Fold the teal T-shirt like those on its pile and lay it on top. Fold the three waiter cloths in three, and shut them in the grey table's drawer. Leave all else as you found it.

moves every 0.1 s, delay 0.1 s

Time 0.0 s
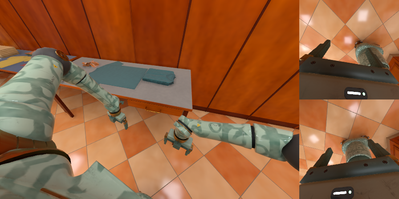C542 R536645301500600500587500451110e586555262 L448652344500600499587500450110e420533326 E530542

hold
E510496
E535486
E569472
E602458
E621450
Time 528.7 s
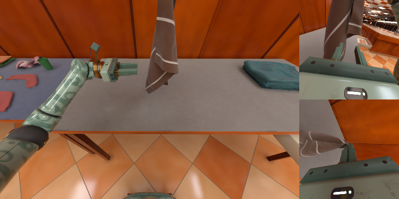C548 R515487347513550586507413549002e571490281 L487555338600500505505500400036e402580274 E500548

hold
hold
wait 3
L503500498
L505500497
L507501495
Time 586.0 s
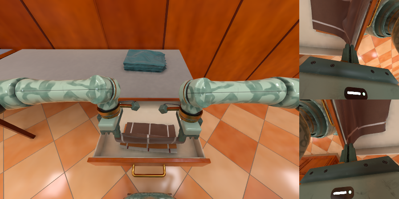C548 R532602281500597478501522597003e604543284 L467602284500598478499478402003e396545285 E500548

R500503486497500500500 L500503486497500500500
R500502487497500500500 L500503487497500500500
R500502488497500500500 L500502488497500500500
R500502488497500500500 L500502488497500500500
R500501490 L500501489498500500500
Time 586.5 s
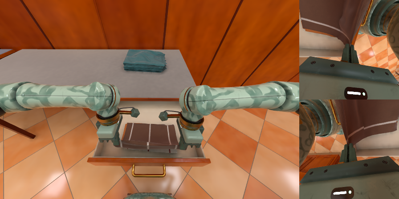C548 R532604274500596473501527596003e604545284 L467604278500596473499473404003e395546284 E500548

R500501491498500500500 L500501491498500500500
L499500495
hold
R500499499 L500499499
hold
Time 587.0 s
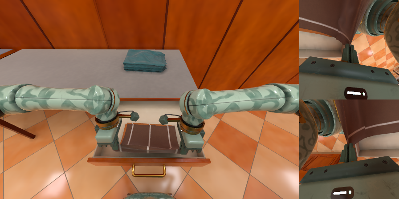C548 R532604271500596471501529596003e604545284 L467604275500596471499471404003e395546284 E500548

hold
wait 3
R501502502 L500502502
R501504505 L500504505
R501506508 L500506507
R501506509 L500506508
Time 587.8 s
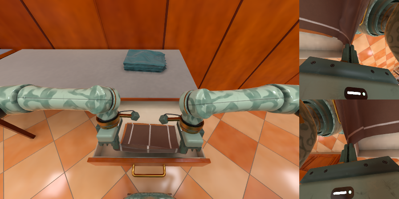C548 R532606273500596471501529596003e604546284 L467606277500596471499471404003e395547284 E500548

R501507509 L500507510e502509500
R501507510 L501508511
R501508511 L501509511
R500509512 L500508512
R500510513 L500509513
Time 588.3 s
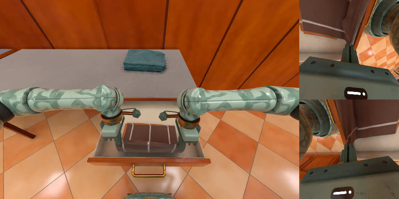C548 R532611279500595470501530595003e604549284 L467610283500596471499471404003e397551284 E500548

R501510514 L500510514
R501511514 L500511515499500500500
R501511514500500500500 L500511515
R500512515 L500512515
R500512516 L500512515
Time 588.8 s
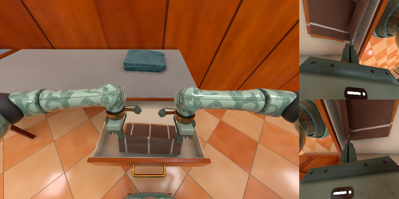C548 R532616286500595470501530595003e602552284 L467616290500595469499469405003e399555285 E500548

R500512516499500500500 L500512516
R501512516 L500512516
R501512515 L500512516499500500500
R501512515500500500500 L500512515
R500512515499500500500 L500512515499500501500
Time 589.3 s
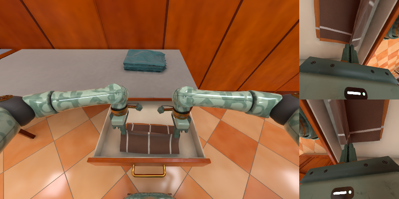C548 R533623295500595468501532595003e599556285 L467623299500595468499468405003e403558286 E500548

R500512515 L500512514499500501500
R501511514499500500500 L500511514499500500500
R501511513 L500511513499500500500
R501511513499500500500 L500511513499500500500
R500511512 L500510513499500500500
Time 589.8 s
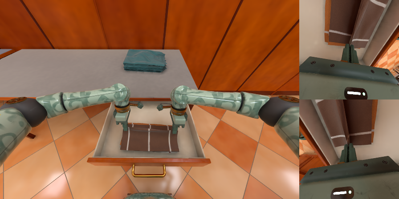C548 R533629302499594466501534594003e595560286 L468629306499594466499466406003e408562288 E500548

R501509511 L500509512
R501508510499500500500 L499508510499500500500
R501508509 L500508508
R500508508 L500507508
R500506507 L499506507
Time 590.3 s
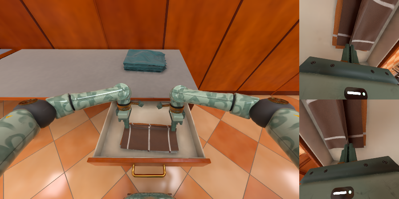C548 R533634307499593464501536593003e591563287 L468634312500594465499465406003e412565288 E500548

R500504506500500500500 L499505506499500500500
R501503504 L500503504
hold
hold
R500499499
hold
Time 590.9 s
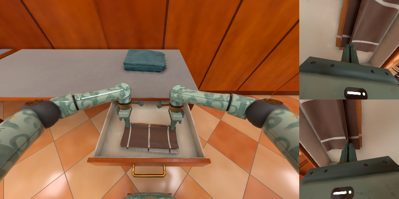C548 R533635309499593464501536593003e590564287 L468635314500593464499464407003e414565289 E500548

R500500501 L499500500
R500500502500500499507 L499501501500500500510
R500500502 L500501502500500500507
R500500502500500500514 L500500501500500500519
R500498501 L501498501
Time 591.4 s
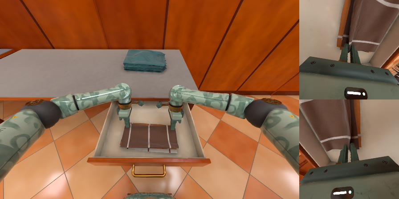C548 R533635310500593464501536593022e589564288 L468635314500593464499464407009e415566289 E500548

R500497501 L500497502501500500515
R500496503 L500496502
R500495504500500500504 L500495503
R500490505 L500490505
R500485506 L500485506500500500503
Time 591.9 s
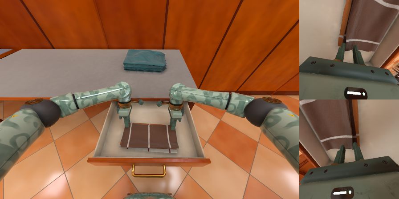C548 R533632312500593464501536593026e588562288 L468632316500594465499465406027e415564289 E500548

R500484504502500500500 L500483504502500500500
R500487501503500500500 L500484500504500500503
R501486499504500500500 L499482498506500500500
R501485498505500500500 L498480497506500500500
R501482498506500500500 L498477496507500500500
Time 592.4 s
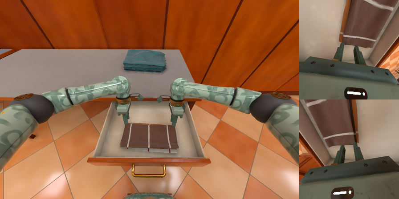C548 R533626313500595470501530595026e592558288 L467624317500596472499472404030e410559290 E500548

R501481499507500500500 L497476495508499500505
R502479498507500500500 L496474495509499500500
R501478497507499500500 L495473495509500500500
R502477497508500500500 L494471495508500500500
R502476496508500500500 L493470494507500500504
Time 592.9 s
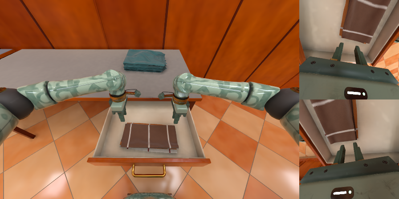C548 R534615312499599483501517599026e597551287 L465611314500599487500487401035e402551287 E500548

R502476495509500499500 L491470493507500500500
R501476494509500499497e510489496 L489470492508500500500
R501476493508500500500 L488471492508500500500
R502477492508500500497 L488472492507500500503
R502478491508500500500 L487473492507500500500
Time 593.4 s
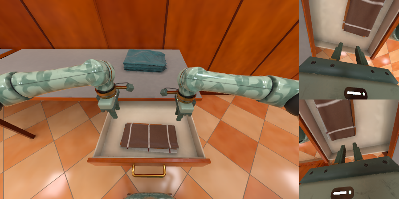C548 R535603309500600499501501600020e603544285 L459595311500600501500501400042e392541283 E500548

R501479490508500500500 L486474492507500500500
R501480490507500500500 L485476492506500500500
R502482490507500500496 L486478492505500501500
R502484491506500500500 L487480493505500501500
R501485492505500500500 L488482494505500500500
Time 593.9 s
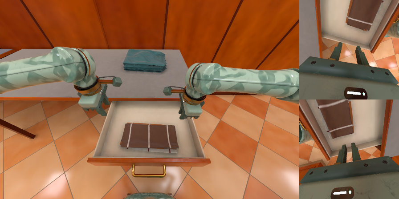C548 R536593304500599512501488599016e607538283 L452583307500599513500513401042e384534276 E500548

R500487492504500499500 L489485494504500500500
R500490493504500499500 L491488495503500500500
R501494496 L495493497
R501498499500500500497 L498497499
R500500500500500500497
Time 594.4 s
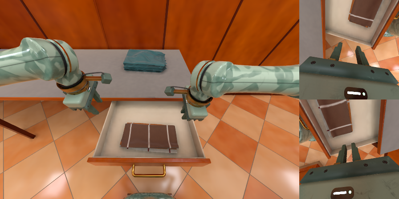C548 R536589302500598517501483598016e607534282 L448579305500599517500517401042e381532272 E500548

hold
hold
hold
B497502500
B488506500
B475513500
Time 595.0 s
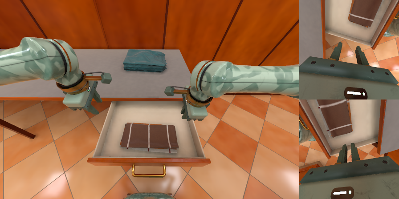C548 R536589302500598518501482598013e607534281 L448579305500599517500517401042e380532270 E500548

R499497497500500500500 L499498497501500500500 B463520500
B455524500
R499499498 B451526500
B452525500
B458522500
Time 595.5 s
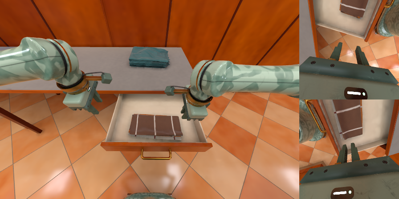C548 R536589302500598517501483598013e606534280 L448579305500598517500517402042e379532269 E500548

L500500500 B467517500
B479511500
hold
hold
hold
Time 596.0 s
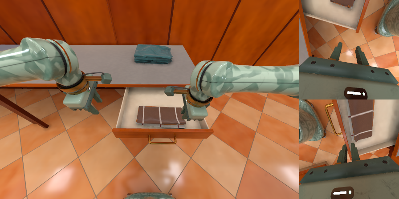C548 R536589302500598518501482598013e608534283 L448579305500598518500518402042e381532272 E500548

hold
hold
hold
hold
R498503496501500500500
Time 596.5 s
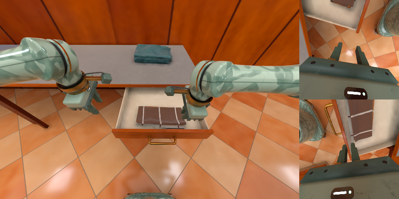C548 R536589302500598517501483598013e607534282 L448579305500598517500517402042e381532272 E500548

R496507493501500500496
R495510491502500500500
R494512491502500500500
R493514489503500500500
R492515488503500500492
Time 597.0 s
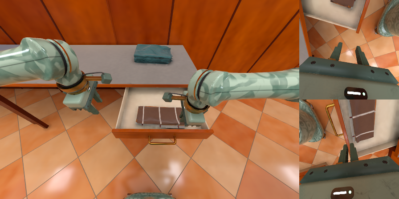C548 R533593299500598520501480598008e605537284 L448579305500598517500517402042e381532272 E500548

R492517488503500500500
R491518490503500500500
R490520491503500500500
R489521492504500500500
R489522493505500500500
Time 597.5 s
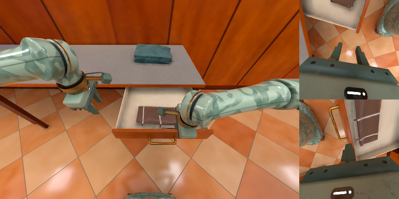C548 R529603293501597526501474597000e599544287 L448579305500598517500517402042e381532272 E500548

R488523494507500500500
R488523495508500500500
R487523496508500500500
R488522497508500500500
R489521498508500501500
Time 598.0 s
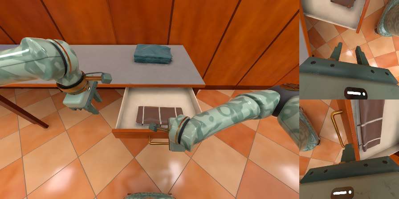C548 R522615291501593538501462593000e590554290 L448579305500598517500517402042e381532272 E500548

R492519499507500500500
R494518501506500500500
R495516504505500500500
R497515506503500500500
R498512507503499500500
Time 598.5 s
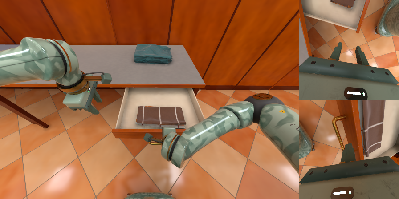C548 R519625292501588548501452588000e585562290 L448579305500598517500517402042e381532272 E500548

R498510506
R499506503
hold
hold
hold
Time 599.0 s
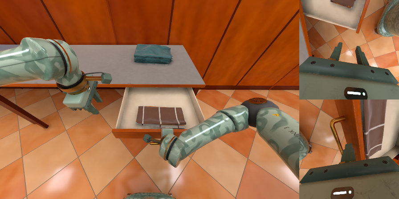C548 R518629294500587550500450587000e585564289 L448579305500598517500517402042e381532272 E500548

R500499504501500500500
R500499509502500500500
R500499512502500500500
R500499513502500500500
R500500516503501500500
R500500520504501500500
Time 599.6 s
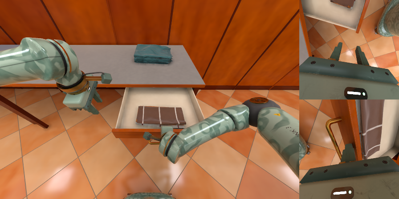C548 R518629298500586551500449586000e585564289 L448579305500598518500518402042e381532272 E500548

R500500522504500500500
R500500522504500500500
R500499524504500500500
R499499525504500501500
R499499527504500501500
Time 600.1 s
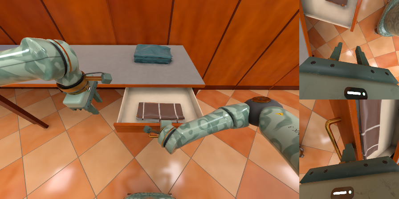C548 R518629308501583556500444583000e586563289 L448579305500598518500518402042e381532272 E500548

R499499526505500500500
R499499527505500500500
R499499528505500500500
R499499529505500500500
R499499529505500500500
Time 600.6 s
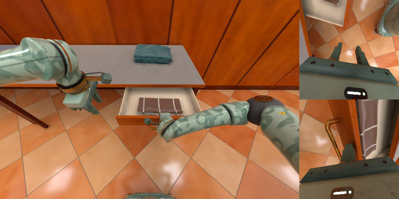C548 R518629321501579561500439579000e586562290 L448579305500598518500518402042e381532272 E500548

R499499530505500500500
R499499530505500501500
R499498530506500501500e495496503
R499498530506500500500
R498498530505500500500
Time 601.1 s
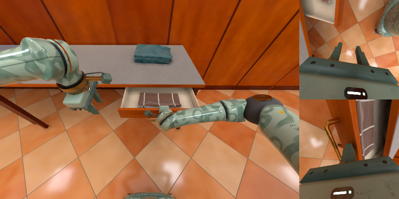C548 R518629334500574567500433574000e584561291 L448579305500598518500518402042e381532272 E500548

R498498530505500500500
R498498530506500500500
R498498529506500500500
R498498528506500501500
R498498528505500501500
